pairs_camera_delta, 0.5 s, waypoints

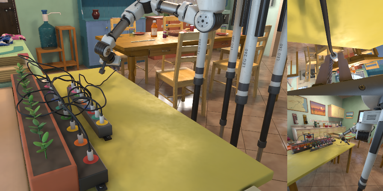R -159 -159 1390, 20 32 93, -96 -11 24, 13. Base. Camera 434, 1 -92 -38

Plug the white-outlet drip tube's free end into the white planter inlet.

position x=-72 y=-78 z=-120 rotation rx=-17.7 ry=+4.2 rz=+22.0 grip=-13
